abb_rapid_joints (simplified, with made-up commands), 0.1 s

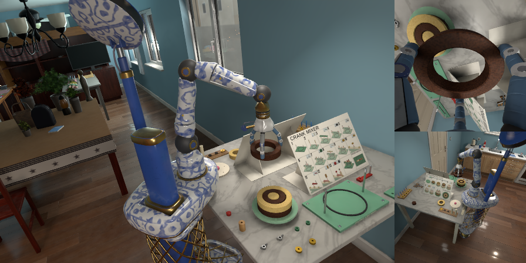R joints 16 7 -55 115 8 61 -88, 201 -334 280, 1 1 -100, 97 22 2, 135, tips 0 -80 147, 65 37 148, -64 36 148. Torso joints 585. Base. Camera -786 -728 876, 72 56 -41, 55 -82 -16
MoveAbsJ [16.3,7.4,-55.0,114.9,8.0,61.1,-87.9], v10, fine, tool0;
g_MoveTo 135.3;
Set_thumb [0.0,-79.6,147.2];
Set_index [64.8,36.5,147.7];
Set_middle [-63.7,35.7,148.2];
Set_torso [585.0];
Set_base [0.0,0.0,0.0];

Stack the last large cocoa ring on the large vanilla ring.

MoveAbsJ [24.0,13.9,-54.6,117.7,14.2,54.6,-98.3], v400, fine, tool0;
g_MoveTo 120.7;
Set_thumb [0.0,-72.1,149.4];
Set_index [54.1,28.2,150.5];
Set_middle [-55.9,31.3,150.1];
Set_base [0.0,-0.1,0.0];
